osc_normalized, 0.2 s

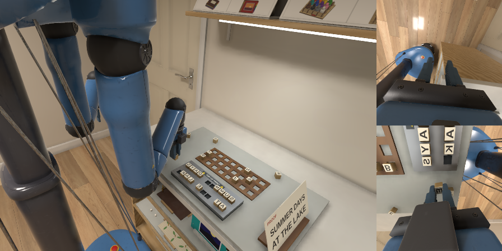R 363 -34 922, 0 1 -100, -99 -16 0, 19. L 249 459 919, 0 -1 -100, 100 0 0, 34. Base. Camera -104 -613 1502, 59 63 -51, 75 -66 4

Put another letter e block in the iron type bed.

[-0.079, -0.205, -0.002, 0.012, 0.001, -0.156, 1.00, 0.000, 0.000, 0.000, 0.000, 0.000, 0.000, 0.28, 0.000, 0.000, 0.000]
